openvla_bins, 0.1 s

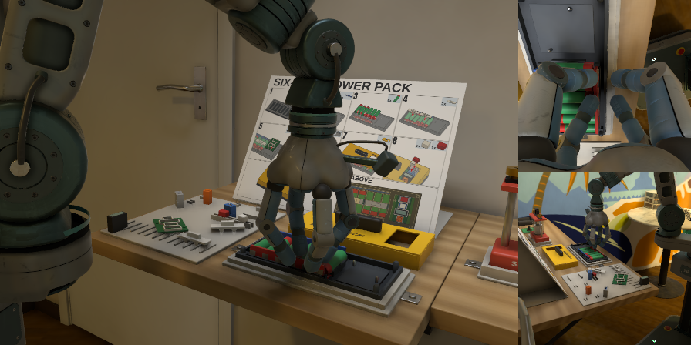R 63 106 602, -2 97 23, -98 3 -22, 29, tips 0 -24 157, 23 0 157, 0 24 158, -23 0 157. Base. Camera 1095, 2 -97 -24

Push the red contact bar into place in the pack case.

128 125 128 128 128 128 46 128 130 128 128 128 128 128 128 128 129 128 127 128 128 128
